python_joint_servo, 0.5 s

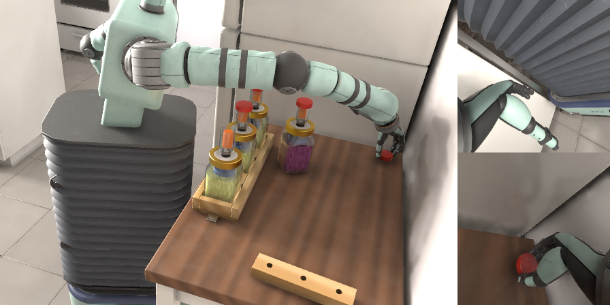R joints 105 35 -121 44 -51 34 162, 739 -160 847, 0 -1 -100, 91 41 -1, 37, tips 13 13 105, 17 63 105, 4 62 106. L joints -44 24 -6 97 96 -40 -96, 53 285 513, 0 0 -100, -65 76 0, 81, tips 13 10 103, 18 -89 104, 3 -89 105. Torso joints 180. Base. Camera 183 -1212 1521, 9 83 -55, 100 -5 8
right.servo_j([1.832, 0.607, -2.117, 0.776, -0.894, 0.587, 2.827])
right.gripper.move(0.037)
right.move_thumb(0.013, 0.013, 0.105)
right.move_index(0.017, 0.063, 0.105)
right.move_middle(0.004, 0.062, 0.106)
left.servo_j([-0.762, 0.417, -0.103, 1.701, 1.677, -0.695, -1.676])
left.gripper.move(0.081)
left.move_thumb(0.013, 0.010, 0.103)
left.move_index(0.018, -0.089, 0.104)
left.move_middle(0.003, -0.089, 0.105)
torso.move(0.180)
base.move(0.000, 0.000, 0.000)

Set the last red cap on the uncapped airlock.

right.servo_j([2.041, 1.057, -2.108, 1.416, -0.948, 0.558, 2.636])
right.gripper.move(0.020)
right.move_thumb(0.014, 0.025, 0.103)
right.move_index(0.017, 0.055, 0.104)
right.move_middle(0.004, 0.058, 0.105)
